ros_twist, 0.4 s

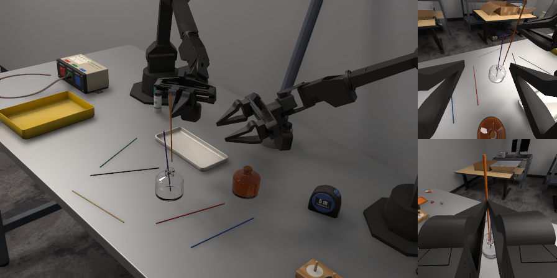R 400 0 210, 84 49 -24, 51 -86 -2, 2. L 338 113 195, 81 -44 -39, -46 -89 3, 66. Camera 1062 784 729, -62 -62 -49, -73 68 6

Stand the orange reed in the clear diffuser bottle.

right_twist: {linear: {x: 0.015, y: 0.017, z: -0.031}, angular: {x: -0.01, y: -0.01, z: 0.02}}
right_gripper: {position: 0.000}
left_twist: {linear: {x: 0.000, y: 0.001, z: -0.001}, angular: {x: 0.00, y: 0.00, z: 0.00}}
left_gripper: {position: 0.066}
